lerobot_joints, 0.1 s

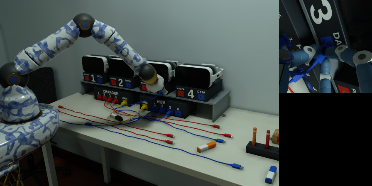R joints 34 54 -9 85 -88 -47 114, 664 -288 136, 78 22 -59, 52 -75 41, 12, tips 0 -16 146, 7 4 143, -16 8 147. Torso joints 575. Base. Camera -526 -1036 612, 76 56 -33, 58 -81 -6
{"j1.pos": 33.6, "j2.pos": 54.4, "j3.pos": -9.4, "j4.pos": 84.9, "j5.pos": -88.4, "j6.pos": -47.0, "j7.pos": 114.0, "grip.pos": 8, "thumb_x.pos": 0.0, "thumb_y.pos": -15.6, "thumb_z.pos": 146.2, "index_x.pos": 7.2, "index_y.pos": 4.0, "index_z.pos": 142.8, "middle_x.pos": -15.5, "middle_y.pos": 8.1, "middle_z.pos": 146.5, "t1.pos": 575.2, "forward.pos": 0.0, "left.pos": 0.0, "turn_left.pos": 0.0}

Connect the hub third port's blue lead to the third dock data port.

{"j1.pos": 32.2, "j2.pos": 52.4, "j3.pos": -8.2, "j4.pos": 89.2, "j5.pos": -81.0, "j6.pos": -41.2, "j7.pos": 111.1, "grip.pos": 0, "thumb_x.pos": 0.0, "thumb_y.pos": -6.6, "thumb_z.pos": 142.2, "index_x.pos": 4.2, "index_y.pos": 2.0, "index_z.pos": 140.8, "middle_x.pos": -5.5, "middle_y.pos": 0.1, "middle_z.pos": 140.5, "t1.pos": 575.2, "forward.pos": 0.1, "left.pos": 0.0, "turn_left.pos": 0.0}
